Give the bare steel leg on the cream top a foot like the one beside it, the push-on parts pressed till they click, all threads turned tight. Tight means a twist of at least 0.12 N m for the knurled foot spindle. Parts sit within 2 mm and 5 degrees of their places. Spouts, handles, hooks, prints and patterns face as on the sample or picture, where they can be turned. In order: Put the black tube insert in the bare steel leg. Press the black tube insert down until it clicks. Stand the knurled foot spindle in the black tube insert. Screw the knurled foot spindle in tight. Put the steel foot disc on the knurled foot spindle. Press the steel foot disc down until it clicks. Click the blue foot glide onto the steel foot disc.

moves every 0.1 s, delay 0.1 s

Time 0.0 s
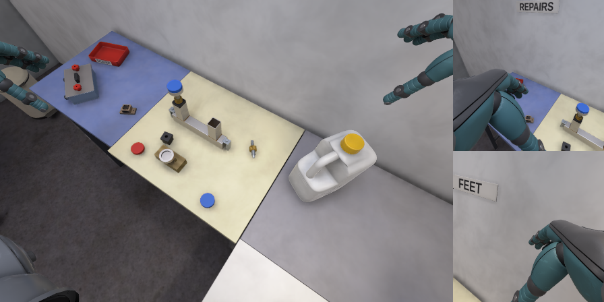C562 R571567321471584545532464588096t515488623i521606624m504606625r487607622e604590209 L410580325549584521533504406096t515512623i521394624m504394625r487393622e361612246

hold
R500498500 L500498500
R500494500e500494500 L500494500e500494500
R500488500e500488500 L500489500e500489499
R500483500e500483499 L500483500e501483499
R500479500e500479500 L500479500e500479500
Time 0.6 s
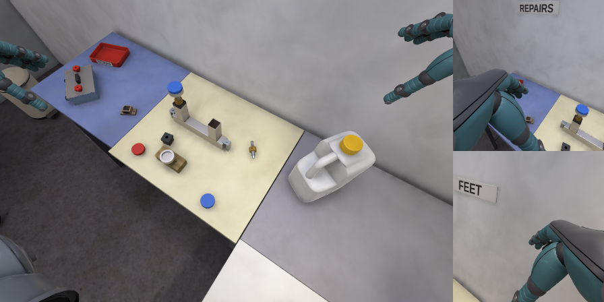C562 R571567321471584545532464588096t515488623i521606624m504606625r487607622e604589209 L410580325549584521533504406096t515512623i521394624m504394625r487393622e361611247

R500474500e500475501 L500473500e499475503
R500472500e500474502 L500473500e498474504
R500475500e500476501 L500475500e499476503
R500478500e500478500 L500478500e500478501
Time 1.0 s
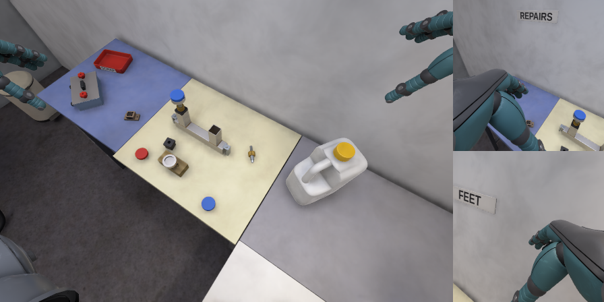C562 R571565321471584545532464588096t515488623i521606624m504606625r487607622e604588209 L410578325549584521533504406096t515512623i521394624m504394625r487393622e360610248

R500479500e500479500 L500478500e500478500
R500480500e500479500 L500479500e500479499
R500479500e500479500 L500479500e500479500
R500480500e500479500 L500480500e500480500
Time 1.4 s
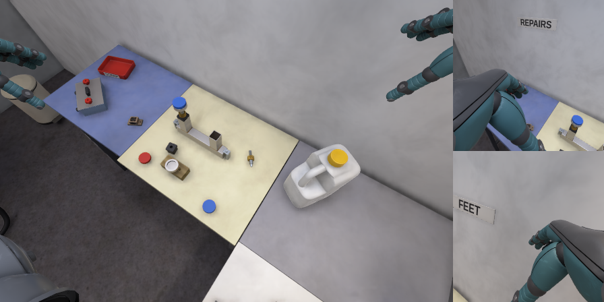C562 R571565321471584545532464588096t515488623i521606624m504606625r487607622e604588209 L410578325549584521533504406096t515512623i521394624m504394625r487393622e360610248

R500480500e500480500 L500480500e500480500
R500481500e500481500 L500481500e501480499
R500479500e500479500 L500480500e501479499
R500479500e500478500 L500479500e500479499
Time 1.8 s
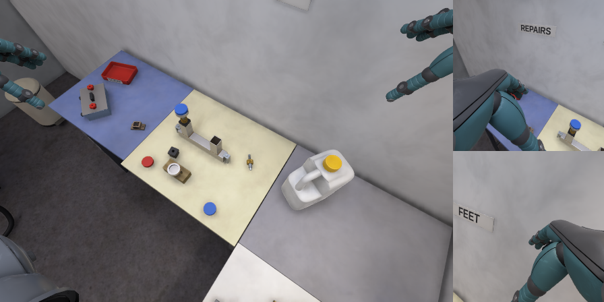C562 R571565321471584545532464588096t515488623i521606624m504606625r487607622e604588209 L410578325549584521533504406096t515512623i521394624m504394625r487393622e360610248

R500479500e500479500 L500479500e500479500
R500480500e500480500 L500480500e500479500
R500479500e500480500 L500479500e500479500
R500479500e500479500 L500478500e500479500
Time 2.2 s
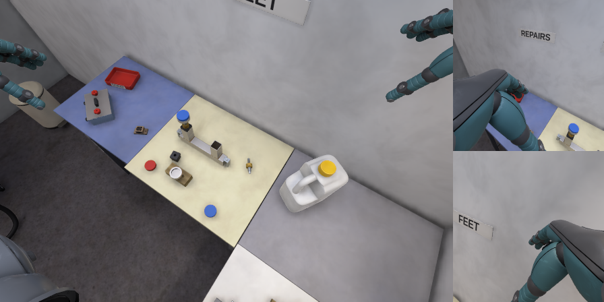C562 R571565321471584545532464588096t515488623i521606624m504606625r487607622e604588209 L410578325549584521533504406096t515512623i521394624m504394625r487393622e360610248

R500479500e500478500 L500478500e500479500
R500480500e500479499 L500480500e501480499
R500483500e500481498 L500484500e502482495
R500489500e500487498 L500489500e502487494
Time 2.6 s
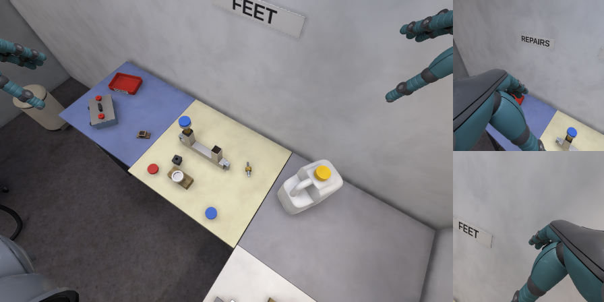C562 R571566321471584545532464588096t515488623i521606624m504606625r487607622e604588209 L410579325549584521533504406096t515512623i521394624m504394625r487393622e361611247

R500496500
R500499500 L500499500
hold
hold
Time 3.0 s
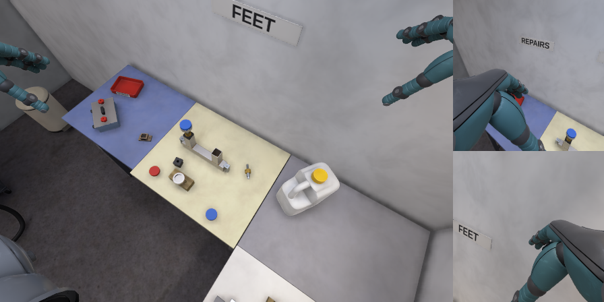C562 R571568321471585545532464588096t515488623i521606624m504606625r487607622e604590209 L410580325549584521533504406096t515512623i521394624m504394625r487393622e361612246

hold
hold
Li499500500m500505500r500501500
Li497500500m500529496r500518501
Li495500500m501553477r501547490
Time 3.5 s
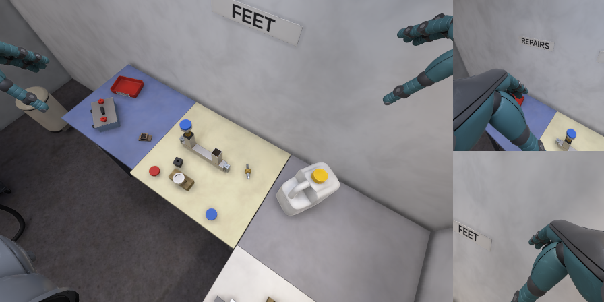C562 R571567321471584545532464588096t515488623i521606624m504606625r487607622e603590209 L410580325549584521533504406096t515512623i520394624m504403625r487398622e361612246

Li495500500m502553460r502563461
Lm502532455r502545450
Lm501511471r502518456
Lm500501489r501502479
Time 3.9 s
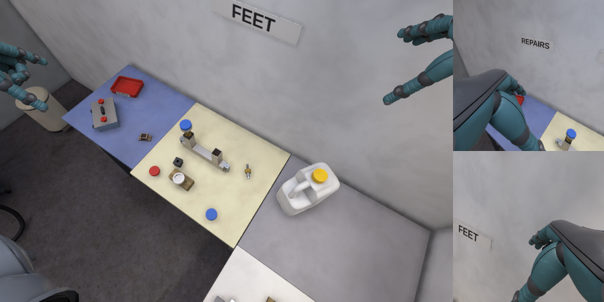C562 R571567321471584545532464588096t515488623i521606624m504606625r487607622e603590209 L410580325549584521533504406072t515512623i515395624m506456581r489459579e361612246

Lm500500497
hold
hold
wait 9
L505507507500499500500t500491502i500515502
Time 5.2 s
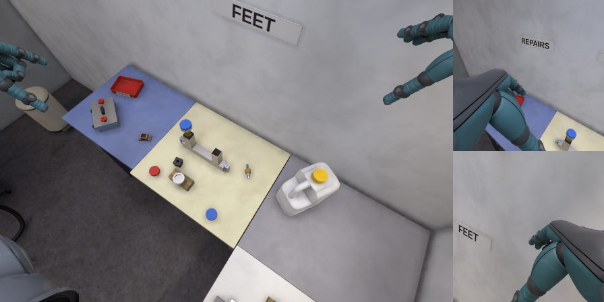C562 R571567321471584545532464588096t515488623i521606624m504606625r487607622e603590209 L410580325549584521533504406072t515512623i515395624m506456575r490460567e361612246

L510515514t500488502i500517502
L515522522500498500500t500487501i500515501
L517526526500497500500t500489500i500509500
L520531530500496500500t500491500i500504500
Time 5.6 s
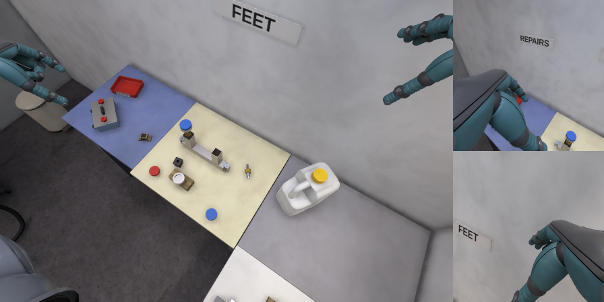C562 R571567321471584545532464588096t515488623i521606624m504606625r487607622e603590209 L415588333549585522536504407048t515498625i515413626m506456575r490460567e360611247

L522534533500496500500t500498500i500504500m500500499r500500499e495490509
L523537533500496500500t500484499i501518498m500500497r500500497e495488512
L523540530500496500500t500498500i500501500m500501500r500500499e496489513
L521544523500494500500t500499500m500500501r500500501e498493511
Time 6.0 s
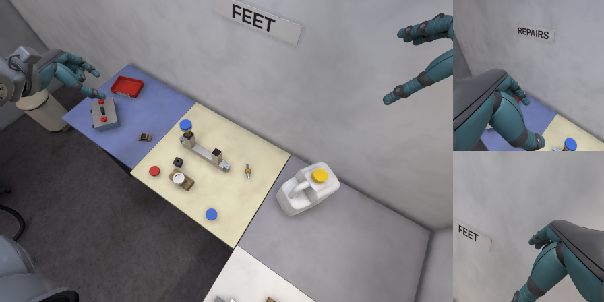C562 R571567321471584545532464588096t515488623i521606624m504606625r487607622e603590209 L425603346547585524540503409030t515486625i516425625m506456573r490460565e359607251

L519548516500491499500e499496508
L516552506500488499500r500500501e501500504
L514553498500487500500e502503502
L512554493499487500500e503504503
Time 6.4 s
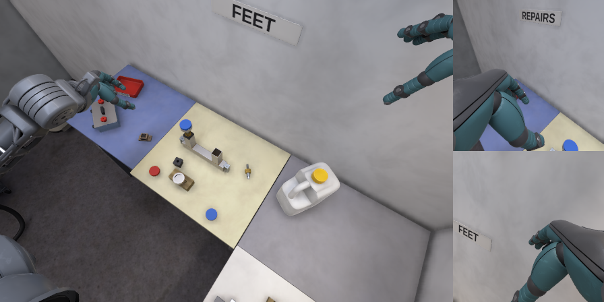C562 R571567321471585545532464588096t515488623i521606624m504606625r487607622e603590209 L431624350544585530554503416039t515491625i515416626m506456575r490460566e359607254

L511553493499487500500e504505506
L510553493499487500500e506508509
L511554493499487500500e509512512
L511555492499487500500e513517512
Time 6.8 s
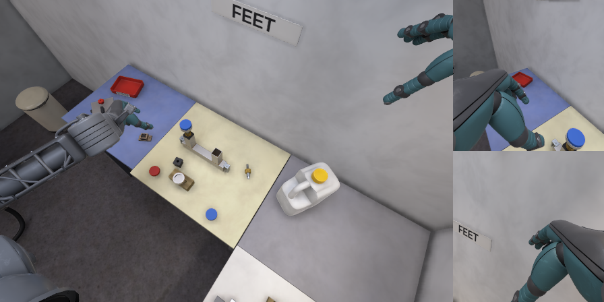C562 R571567321471585545532464588096t515488623i521606624m504606625r487607622e603590209 L436646347537585537568501427040t515491625i515416626m506456575r490460566e361610257

L511554492499487500500e518523510
L511554492499487500500e522529505
L511555492499487500500e527534500
L511555492499487500500e530536496
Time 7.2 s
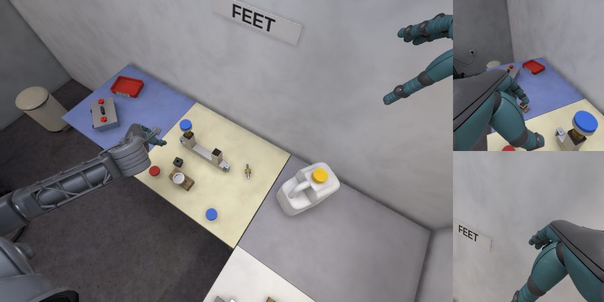C562 R571567321471585545532464588096t515488623i521606624m504606625r487607622e603590209 L440668345530586542581501441040t515491625i515416626m506456575r490460566e370621259

L512554492499487500500e533536493
L511551494499487500500e535533493
L510549496499487500500e534529494
L508545499499491500500e528521497
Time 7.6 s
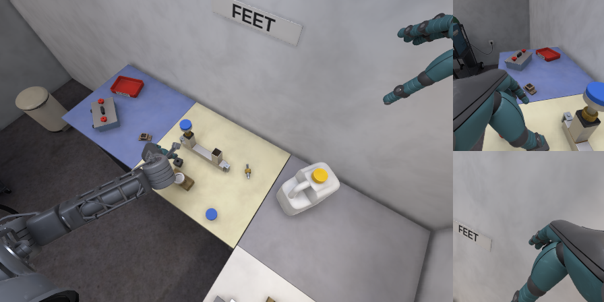C562 R571567321471585545532464588096t515488623i521606624m504606625r487607622e603590209 L444689342522586546590500457040t515491625i515416626m506456575r490460566e384635257

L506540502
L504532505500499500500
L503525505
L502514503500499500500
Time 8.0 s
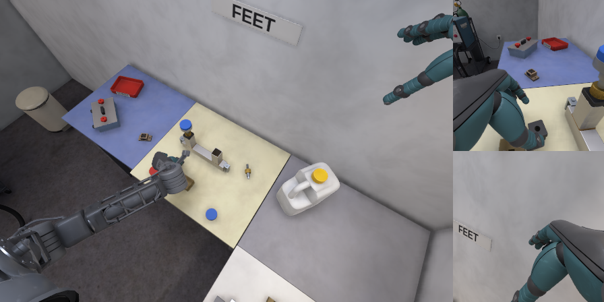C562 R571567321471585545532464588096t515488623i521606624m504606625r487607622e603590209 L446703344520586547592501460040t515491625i515416626m506456575r490460566e391640256

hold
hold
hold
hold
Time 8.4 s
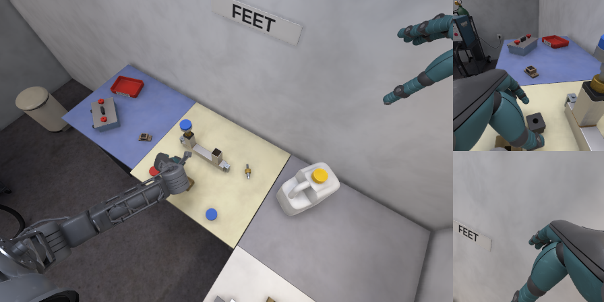C562 R571567321471584545532464588096t515488623i521606624m504606625r487607622e603590209 L446705344519586547592500461040t515491625i515416626m506456575r490460566e392640256

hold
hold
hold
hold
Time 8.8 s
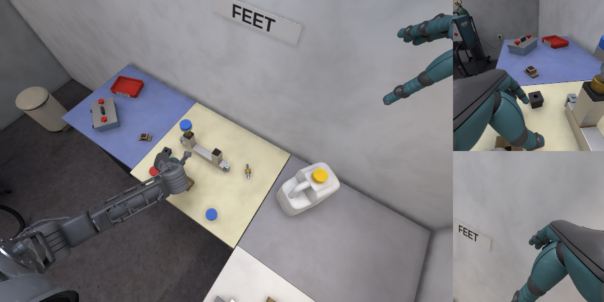C562 R571567321471584545532464588096t515488623i521606624m504606625r487607622e603590209 L446705344519586547592500461040t515491625i515416626m506456575r490460566e392640256

hold
L492497505
L484493509501500499500
L477489513503500498500e481488502
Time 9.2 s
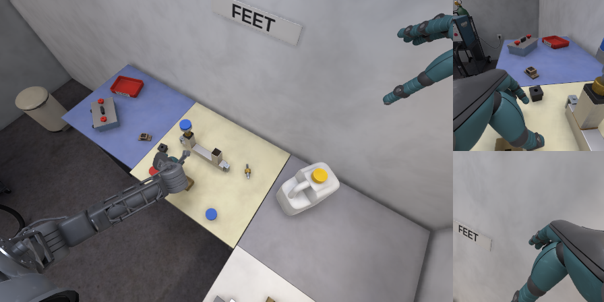C562 R571567321471584545532464588096t515488623i521606624m504606625r487607622e603590209 L443704346520586547592500461040t515491625i515416626m506456575r490460566e390639256

L474488514505500498500e478486502
L469488517507500498500e477484501
L469491519507501497500
L476501519505501498500
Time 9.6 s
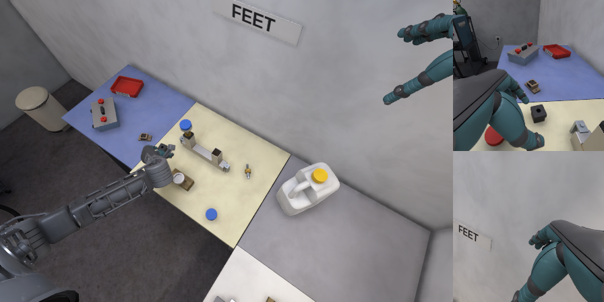C562 R571567321471584545532464588096t515488623i521606624m504606625r487607622e604590209 L431699353523581554592500460040t515491625i515416626m506456575r490460566e381633257

L485513517503500499500
L496519512
L501518508
L502512503
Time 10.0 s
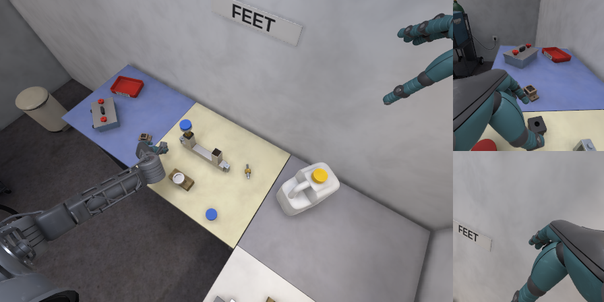C562 R571567321471584545532464588096t515488623i521606624m504606625r487607622e603590209 L428705358524579556592500460040t515491625i515416626m506456575r490460566e384634258

hold
hold
hold
L498507505t500497500i500504500
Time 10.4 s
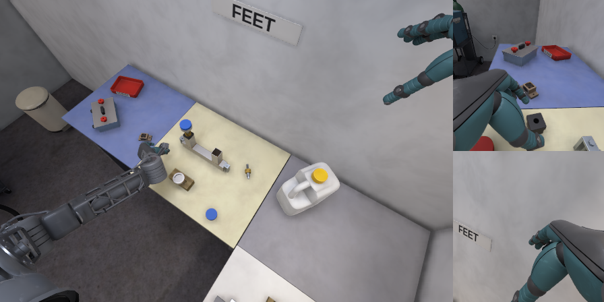C562 R571567321471584545532464588096t515488623i521606624m504606625r487607622e603590209 L428706358524579556592501460040t515491625i515416626m506456575r490460566e385635258

L497514510501499499500
L498518511i500504500
L500516508t500497500i500505500e509504507
L501513505i500505500
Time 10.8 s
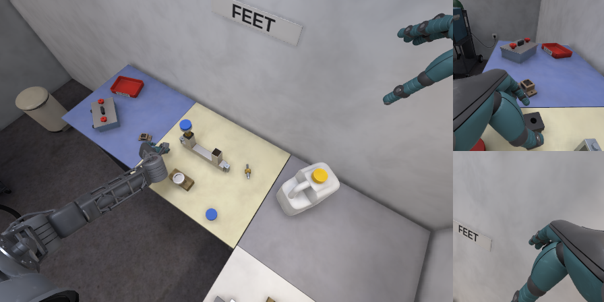C562 R571567321471585545532464588096t515488623i521606624m504606625r487607622e603590209 L428712362524579557592500461034t515488625i515421626m506456575r490460566e389637260

L501510504t500497500i500505500
L501506502t500496500i500506500
L500503500i500506500
Lt500495500i500506500
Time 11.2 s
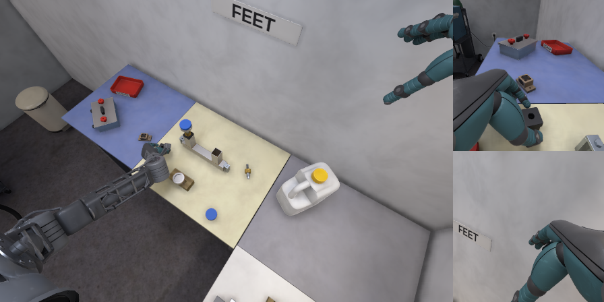C562 R571567321471584545532464588096t515488623i521606624m504606625r487607622e603590209 L428715363524579557592500461028t515484625i515427626m506456575r490460566e390638261

Lt500495500i500506500
Lt500494500i500506500
Lt500494500i500506500
Lt500497499
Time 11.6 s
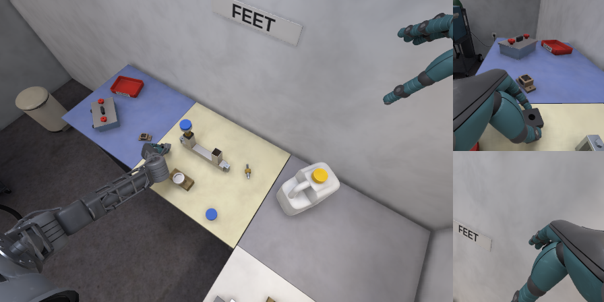C562 R571567321471584545532464588096t515488623i521606624m504606625r487607622e603590209 L428715363524579557592500461019t515479625i515434626m506456575r490460566e390638261

Lt500494498i500506498m500500499r500500499
Lt500489497i501511496m500500497r500500497
Lt501485497i502514496
L500498500i502513496m500500497r500500497
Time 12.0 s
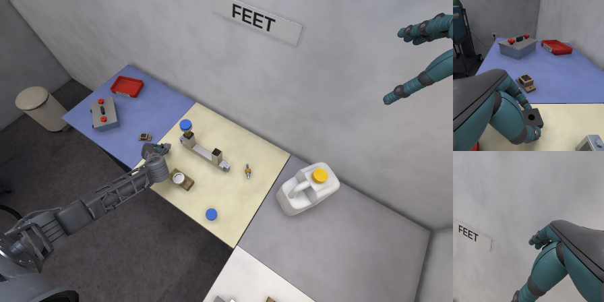C562 R571567321471584545532464588096t515488623i521606624m504606625r487607622e603590209 L428715363524579557592500461018t515478624i515435625m506456572r490460564e390638261

L500490500m500500497r500500497
L501481500500501500500m500500497
L505472496m500500497r500500497
L512468491500502500500e487492498
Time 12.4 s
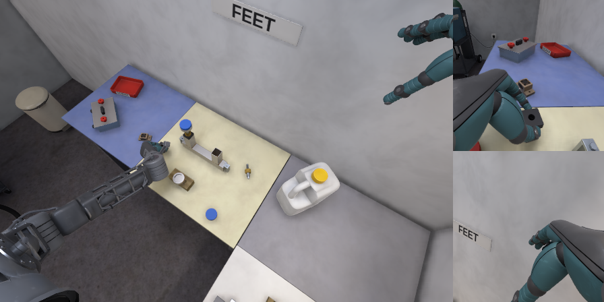C562 R571567321471584545532464588096t515488623i521606624m504606625r487607622e604590209 L429708362524579557592500460017t515478624i515435625m506456569r490460561e387636260

L525469483500502500500m500500497r500499497e492495496
L534472478500503500500e498500495
L540474473500504500500m500500497r500499498e503504493
L541474472500504500500e505506493
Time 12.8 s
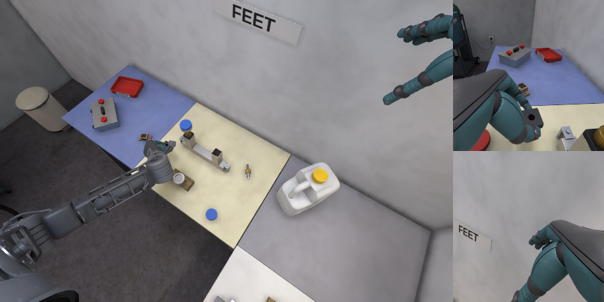C562 R571567321471584545532464588096t515488623i521606624m504606625r487607622e603590209 L439698355526579556590500457017t515478624i515435625m506456566r490459558e385635259

L541473473500504500500m500500497r500499498e508507495
L541473474500504500500e511508497
L542474476500504500500e515509499
L542477481500504500500e519510501
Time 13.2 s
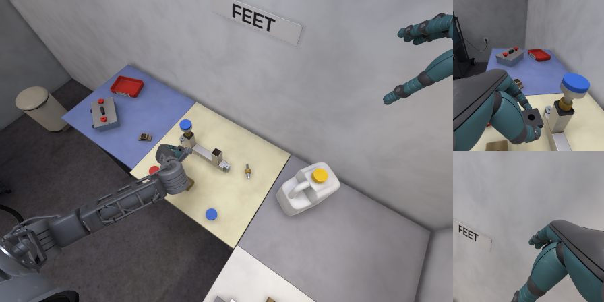C562 R571567321471584545532464588096t515488623i521606624m504606625r487607622e603590209 L458685343529579554587501452017t515478624i515435625m506456563r490458556e390639257

L543482489500504500500e525512506
L542487498500503500500e530512509
L540493506500503500500e531511512
L536498511500503499500e530508513
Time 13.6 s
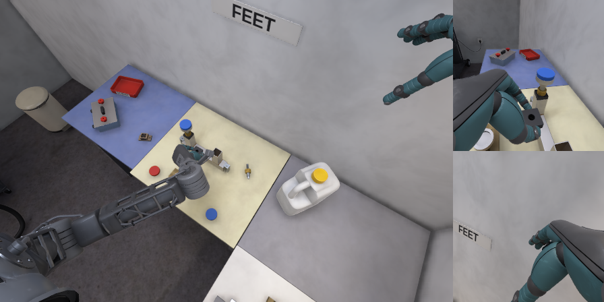C562 R571567321471585545532464588096t515488623i521606624m504606625r487607622e603590209 L475680341532579552585500448017t515478624i515435625m506456563r490458556e401643260

L531501513500503500500
L526503512500502500500
L520508509500502500500
L513512506
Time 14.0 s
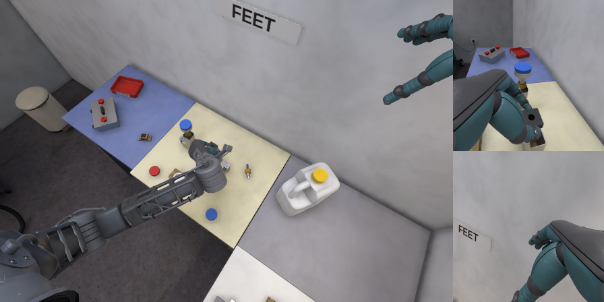C562 R571567321471585545532464588096t515488623i521606624m504606625r487607622e603590209 L486681345533579551583500445017t515478624i515435625m506456563r490458556e411645264

L506513503
L502512501
L500507500
L499503500
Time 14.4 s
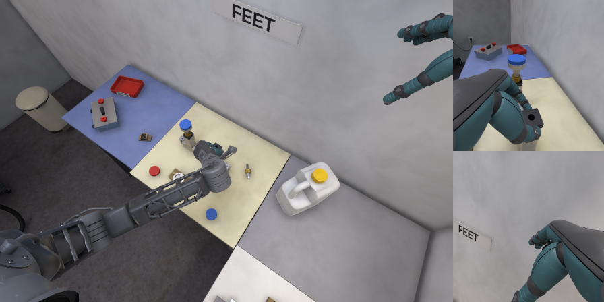C562 R571567321471584545532464588096t515488623i521606624m504606625r487607622e603590209 L488686346534579551583500445017t515478624i515435625m506456563r490458556e413646264

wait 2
L500501500
L500503500
L500505500
L500505499
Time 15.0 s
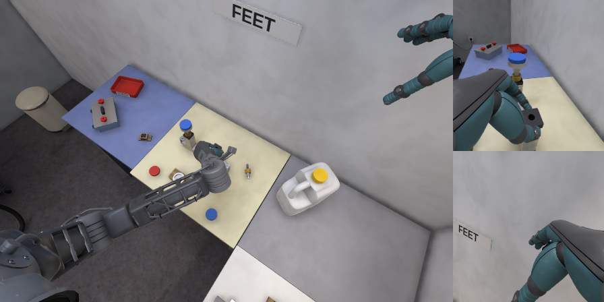C562 R571567321471584545532464588096t515488623i521606624m504606625r487607622e603590209 L488687346534579551583500445017t515478624i515435625m506456563r490458556e413646264

L500506499
L500506500
L500507500
L500506500
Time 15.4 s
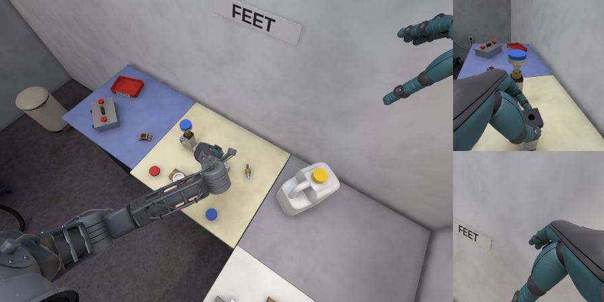C562 R571567321471584545532464588096t515488623i521606624m504606625r487607622e603590209 L488689346534579551583500444017t515478624i515435625m506456563r490458556e414646263

L500506500
L500506500e500499502
L500506500e500499502
L500506500e500500501
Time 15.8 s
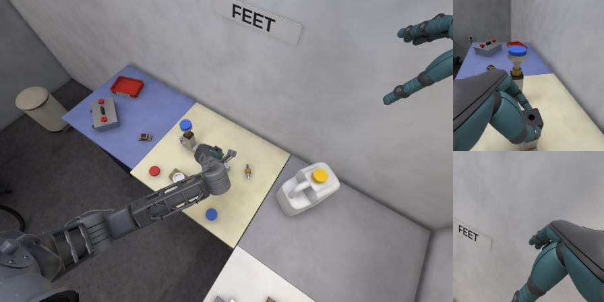C562 R571567321471584545532464588096t515488623i521606624m504606625r487607622e603590209 L488691346534579551583500445017t515478624i515435625m506456563r490458556e414646263

L500506500
L500506500
L500508500
L500499499
